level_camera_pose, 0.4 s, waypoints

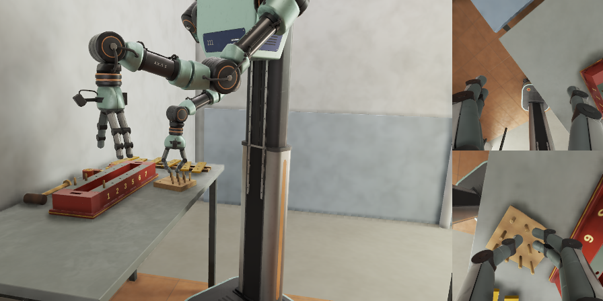R -216 376 1426, -7 100 -6, -98 -8 -17, 14, tips 0 -16 146, 12 15 147, -12 15 146. L -276 167 831, 0 100 0, -64 0 77, 126, tips 0 75 145, 12 -74 147, -12 -74 147. Base. Camera 1222, 0 20 98, 100 -2 0
R446594606493600494402492483014t500500500i500500500m500500500 L431542458500600500436500577126t500500500i500500500m500500500 B500500500

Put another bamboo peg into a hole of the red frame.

R446601606493600494402492483015t500499500
